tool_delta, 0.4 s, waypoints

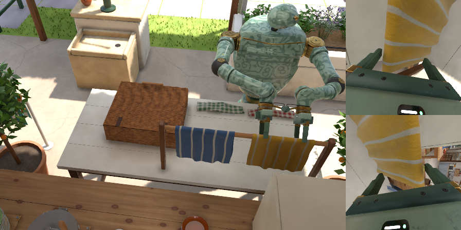R 420 1157 944, -9 65 -76, -10 -76 -64, 110. L 586 1157 921, -11 64 -76, 8 77 64, 110. Base. Camera 1474, 0 73 68, 100 0 0

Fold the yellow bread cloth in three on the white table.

R499496500500500500500 L500503500500500500500 B500500500
